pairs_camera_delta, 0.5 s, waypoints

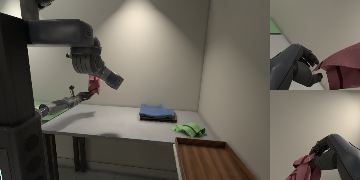R -320 -206 1183, 21 56 80, 24 -83 51, 0, tips 16 49 121, 24 57 125, 4 55 125, -12 51 122, -28 52 110. L -365 34 1245, 80 -10 59, 60 17 -78, 25, tips 15 -25 125, 21 -64 126, 4 -66 126, -13 -67 122, -28 -73 110. Base. Camera 1259, 2 -98 -21

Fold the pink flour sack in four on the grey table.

R: position x=+0 y=+0 z=+0 thumb thumb_x=+4 thumb_y=+25 thumb_z=-15 index index_x=-4 index_y=-20 index_z=-9 middle middle_x=+0 middle_y=-9 middle_z=-5 ring ring_x=+0 ring_y=+1 ring_z=+0 little little_x=+0 little_y=+0 little_z=+0 | L: position x=+0 y=+0 z=+0 grip=-21 thumb thumb_x=+0 thumb_y=-10 thumb_z=+0 index index_x=+0 index_y=+14 index_z=+0 middle middle_x=+0 middle_y=+12 middle_z=+0 ring ring_x=+0 ring_y=+10 ring_z=+0 little little_x=+1 little_y=+11 little_z=+0 | base forward=+0 left=+0 turn_left=+0.0
